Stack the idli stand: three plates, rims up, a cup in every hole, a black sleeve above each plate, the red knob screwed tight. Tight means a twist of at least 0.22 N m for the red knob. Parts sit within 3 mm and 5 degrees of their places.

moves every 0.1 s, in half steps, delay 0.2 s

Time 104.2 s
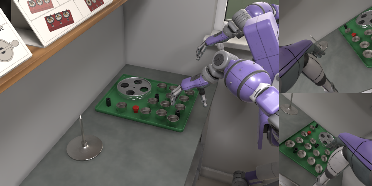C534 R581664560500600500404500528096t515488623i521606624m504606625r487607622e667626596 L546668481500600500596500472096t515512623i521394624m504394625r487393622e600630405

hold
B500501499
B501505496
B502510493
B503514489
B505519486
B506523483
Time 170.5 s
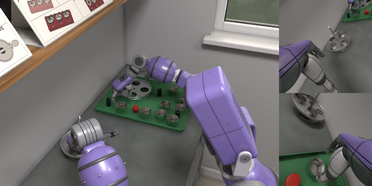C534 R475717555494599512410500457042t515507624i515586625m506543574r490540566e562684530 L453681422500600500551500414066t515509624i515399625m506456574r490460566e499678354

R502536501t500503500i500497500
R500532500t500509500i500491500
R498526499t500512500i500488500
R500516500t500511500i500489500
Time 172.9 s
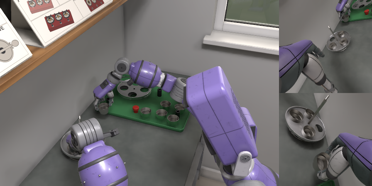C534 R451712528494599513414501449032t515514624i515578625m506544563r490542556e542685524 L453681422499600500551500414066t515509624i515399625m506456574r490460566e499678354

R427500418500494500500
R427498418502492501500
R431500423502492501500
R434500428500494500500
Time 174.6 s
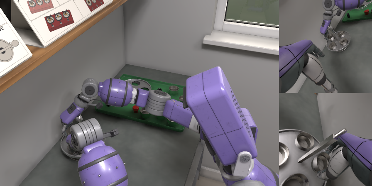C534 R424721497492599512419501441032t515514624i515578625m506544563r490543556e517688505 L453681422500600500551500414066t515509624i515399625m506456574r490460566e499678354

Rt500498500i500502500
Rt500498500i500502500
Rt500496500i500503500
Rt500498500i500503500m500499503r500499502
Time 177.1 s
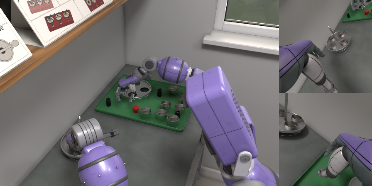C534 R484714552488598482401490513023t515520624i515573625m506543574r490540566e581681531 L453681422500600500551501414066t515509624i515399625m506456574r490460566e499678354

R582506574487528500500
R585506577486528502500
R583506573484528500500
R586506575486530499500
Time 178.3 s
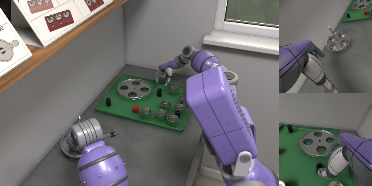C534 R528717592472590467423500563024t515520624i515573625m506543574r490540566e594679529 L453681422500600500551501414066t515509624i515399625m506456574r490460566e499678354

hold
hold
R495514496
R491528493
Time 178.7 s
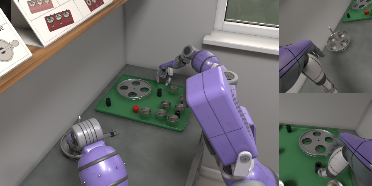C534 R528717592473590467423500563024t515520624i515573625m506543574r490540566e594679529 L453681422500600500551500414066t515509624i515399625m506456574r490460566e499678354

R487536487
R485536486t500503500i500497500
R490532490t500509500i500491500
R498526496t500513500i500488500
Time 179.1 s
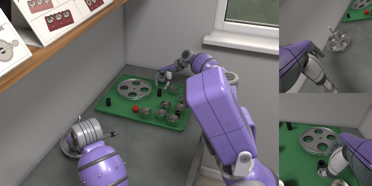C534 R526725590473590467423500563022t515521624i515572626m506543574r490540566e595681528 L453681422500600500551500414066t515509624i515399625m506456574r490460566e499678354

R500514500t500512500i500489500
R500504500t500504499i500495499r500500499
Rt500507497i501492497m500500497r500500497
R500502500t501510496i502489496
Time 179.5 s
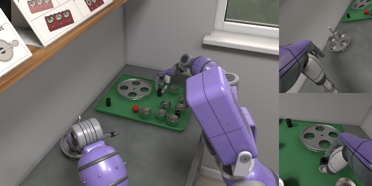C534 R526727590473590467423500563009t515530625i515564626m506543574r490540566e596681528 L453681422500600500551501414066t515509624i515399625m506456574r490460566e499678354

Rm500500497r500500497
Rt501512497m500500497r500500497
Ri501490497m500500497r500500497
Rm500500497r500500497
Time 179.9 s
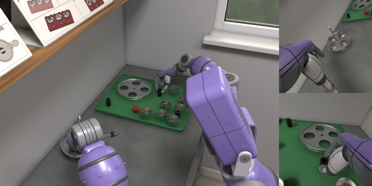C534 R526727590473590467423500563008t515530624i516563625m506544570r490540562e596681528 L453681422500600500551500414066t515509624i515399625m506456574r490460566e499678354

R500496500
R500478500m500500497r500501497
R498454499
R490430490
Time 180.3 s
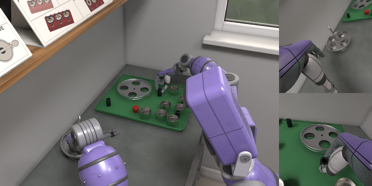C534 R525725590473590467423500563008t515530624i515563625m506544567r490540559e596681528 L453681422500600500551500414066t515509624i515399625m506456574r490460566e499678354

R477418474m500500497r500501498
R456432453
R438452433
R429466422500500500500t500511497m500501499r500501499
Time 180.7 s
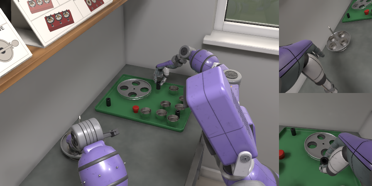C534 R520710584473591467423500563008t515530624i515563625m506544564r490542556e597676527 L453681422500600500551500414066t515509624i515399625m506456574r490460566e499678354

R426470419
R428472423e492488501
R426474422e485492503
R428474420e478492506
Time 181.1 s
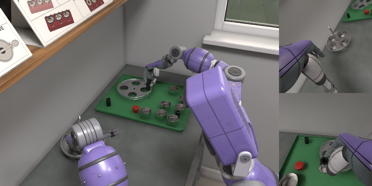C534 R505704567473591468423500563009t515530624i515563625m506545563r490543556e598671526 L453681422500600500551500414066t515509624i515399625m506456574r490460566e499678354

R428472420
R426470419
R426472419
R426472422
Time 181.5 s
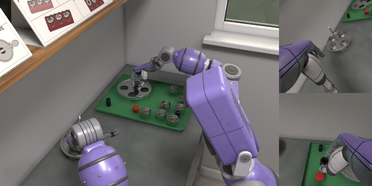C534 R490698550473591468423500563009t515530624i515563625m506545563r490543556e592670528 L453681422500600500551500414066t515509624i515399625m506456574r490460566e499678354

R428472423
R426472419
R428472423
R426474422
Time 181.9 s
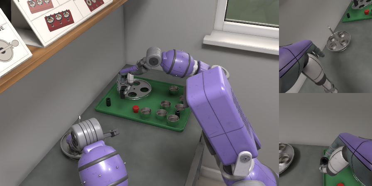C534 R474691533473591467423500563009t515530624i515563625m506545563r490543556e577676531 L453681422500600500551500414066t515509624i515399625m506456574r490460566e499678354

R425474424e371562480
R425472421e373536467
R426468419
R427470418
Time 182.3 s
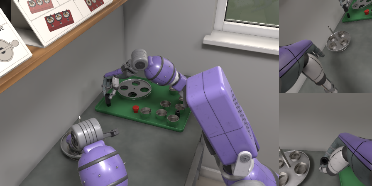C534 R459686516473591467423500563009t515530624i515563625m506545563r490543556e550689526 L453681422500600500551500414066t515509624i515399625m506456574r490460566e499678354

R429472422
R431474423
R436480429
R452492447
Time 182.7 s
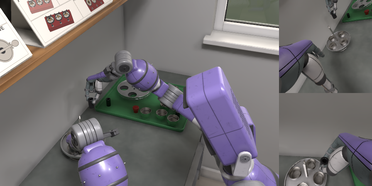C534 R444679498474591467423500563009t515530624i515563625m506545563r490543556e528688515 L453681422500600500551500414066t515509624i515399625m506456574r490460566e499678354

R469504465
R485508486
hold
hold
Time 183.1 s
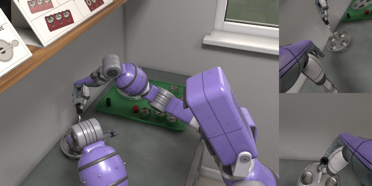C534 R436679490474591467423500563009t515530624i515563625m506545563r490543556e521687509 L453681422500600500551500414066t515509624i515399625m506456574r490460566e499678354

hold
R500510500
R501522498
R501528498
R500528500
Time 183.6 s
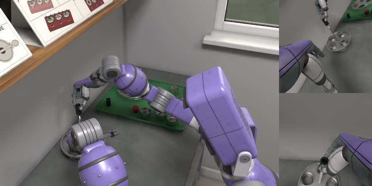C534 R436681490473591467423500563009t515530624i515563625m506545563r490543556e522688509 L453681422500600500551500414066t515509624i515399625m506456574r490460566e499678354

R500528500
R500528500
R500540500
R500554500e522522514
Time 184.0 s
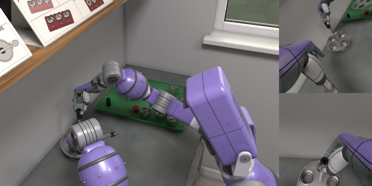C534 R436687490473591467423500563009t515530624i515563625m506545563r490543556e524692511 L453681422500600500551500414066t515509624i515399625m506456574r490460566e499678354

R500564500
R500566500
R500570500
R500568500
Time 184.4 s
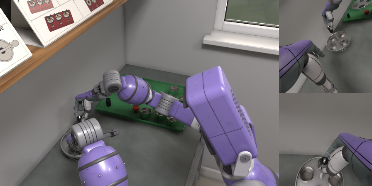C534 R436699490473591467423500563009t515530624i515563625m506545563r490543556e528698514 L453681422500600500551501414066t515509624i515399625m506456574r490460566e499678354

R500566500
R500556500t500508498i501492498
R502544501t500503499i500497499
R500532500t500499500i500501500
